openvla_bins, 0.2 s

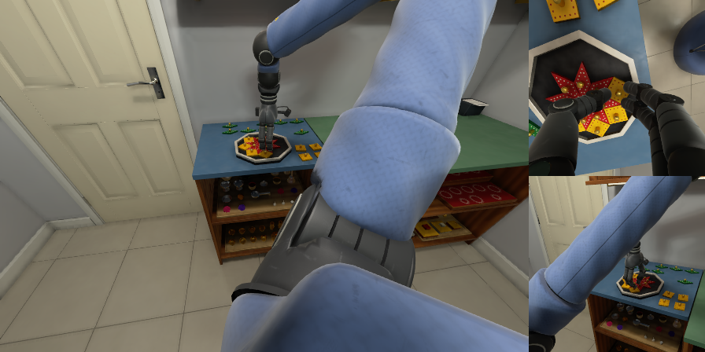R 15 -136 830, 0 77 64, -20 62 -76, 17, tips 0 -21 177, 15 20 178, -15 18 178. Base. Head -64 39. Camera 1271, 0 -77 -63

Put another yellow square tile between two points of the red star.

155 126 127 129 124 125 30 128 128 128 128 128 128 128 128 128 128 128 128 128 128
